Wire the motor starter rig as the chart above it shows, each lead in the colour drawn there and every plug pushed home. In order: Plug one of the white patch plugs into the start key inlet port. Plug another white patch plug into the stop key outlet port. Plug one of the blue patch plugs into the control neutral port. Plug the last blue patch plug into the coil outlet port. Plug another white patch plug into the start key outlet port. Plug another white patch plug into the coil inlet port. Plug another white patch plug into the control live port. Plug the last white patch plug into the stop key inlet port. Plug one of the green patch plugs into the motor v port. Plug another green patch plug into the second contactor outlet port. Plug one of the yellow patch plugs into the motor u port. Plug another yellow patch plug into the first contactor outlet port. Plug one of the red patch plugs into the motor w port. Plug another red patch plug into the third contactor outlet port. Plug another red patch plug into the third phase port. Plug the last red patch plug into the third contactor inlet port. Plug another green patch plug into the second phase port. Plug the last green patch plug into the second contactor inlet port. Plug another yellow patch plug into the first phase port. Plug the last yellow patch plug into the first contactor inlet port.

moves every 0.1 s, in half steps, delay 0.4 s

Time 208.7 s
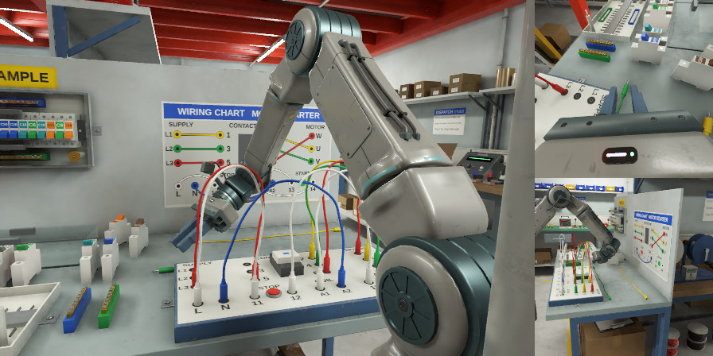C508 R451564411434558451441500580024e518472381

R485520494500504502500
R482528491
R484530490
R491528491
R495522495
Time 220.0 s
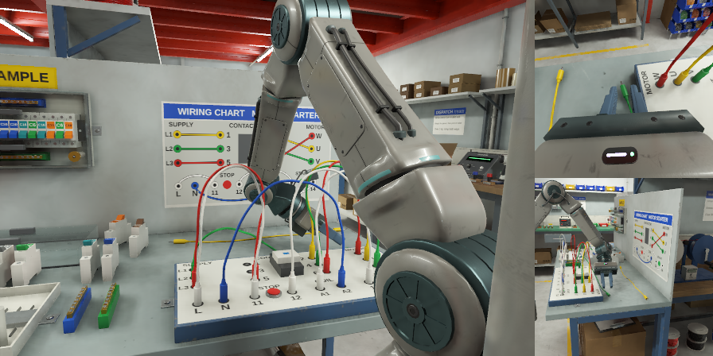C508 R543568438580558517521500402024e512468373

R502508502
R500504500
hold
R500502500
hold
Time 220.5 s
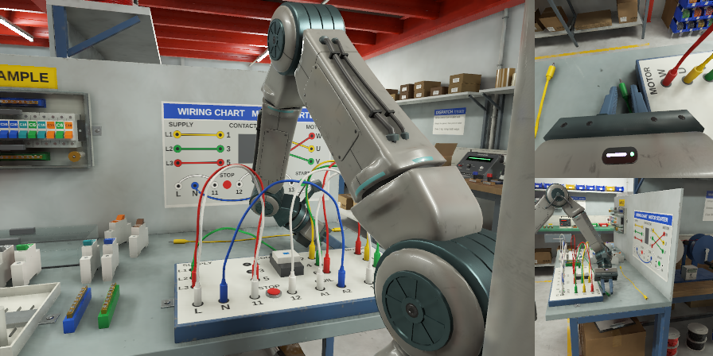C508 R545574439580557517521500402024e511471377

R500502500498500500476
hold
hold
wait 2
R500492498
R498482500500500502500
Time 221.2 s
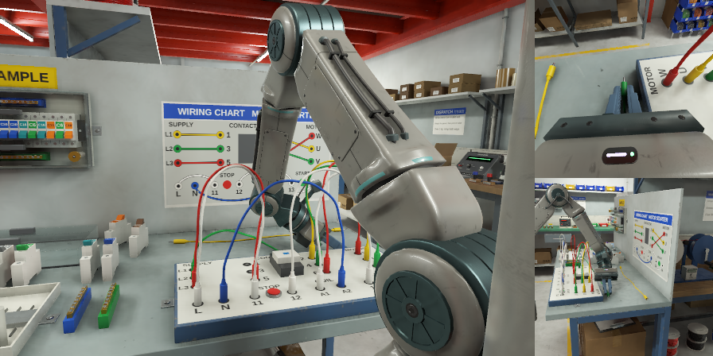C508 R545574439580557517521500402011e511471377

R487472506498498514500
R474470512494496527500
R464468518488494542500
R459468521486490553500
R457470521484486563500
